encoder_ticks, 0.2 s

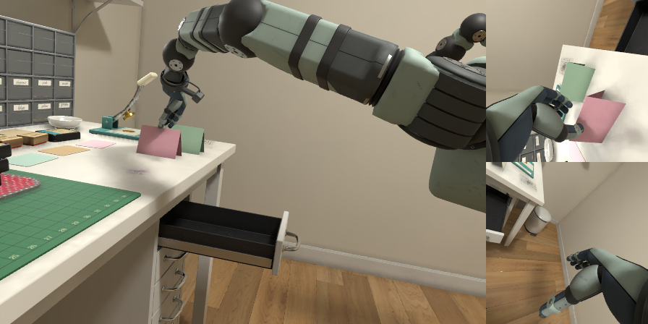R joints 165 55 45 125 68 -10 -27, 439 -270 929, 0 0 -100, 100 0 0, 81, tips 13 -10 103, 18 89 104, 3 90 105, -11 90 102. L joints 111 38 62 55 42 -20 -116, 697 328 831, 30 29 -91, -67 74 1, 32, tips 13 -17 104, 18 -62 105, 3 -61 105, -11 -62 102. Torso joints 530. Camera -183 707 954, 79 -57 -21, -56 -82 12
3928,2673,2562,3469,2825,1930,1746,81,13,-10,103,18,89,104,3,90,105,-11,90,102,3316,2475,2753,2669,2526,1826,727,32,13,-17,104,18,-62,105,3,-61,105,-11,-62,102,530

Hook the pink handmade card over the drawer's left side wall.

3927,2673,2562,3469,2825,1931,1747,81,13,-10,103,18,89,104,3,90,105,-11,90,102,3293,2491,2753,2695,2500,1854,737,25,13,-20,104,18,-58,105,3,-56,105,-11,-57,102,530
